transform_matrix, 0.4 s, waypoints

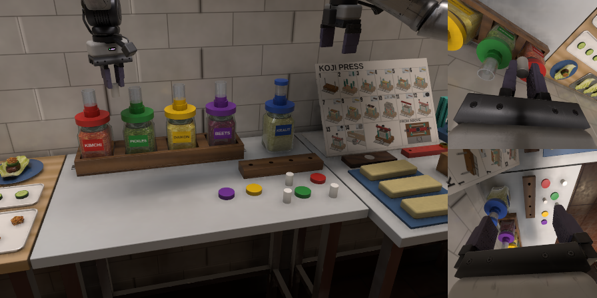R 160 -60 350, 0 1 -100, -98 17 1, 94. L 364 501 272, 0 -1 -100, -9 100 -1, 20. Base. Camera -560 677 515, 79 -43 -44, -47 -88 0
right matrix: -0.173 -0.985 -0.005 0.160 -0.985 0.173 0.006 -0.060 -0.005 0.006 -1.000 0.350; gripper: 0.094
left matrix: -0.996 -0.086 -0.003 0.364 -0.086 0.996 -0.006 0.501 0.004 -0.006 -1.000 0.272; gripper: 0.020
base: 0.000 0.000 0.000

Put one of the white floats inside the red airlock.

right matrix: -0.173 -0.985 -0.005 0.160 -0.985 0.173 0.006 -0.061 -0.005 0.006 -1.000 0.349
left matrix: -0.996 -0.087 0.002 0.444 -0.087 0.996 0.003 0.553 -0.002 0.003 -1.000 0.284; gripper: 0.017
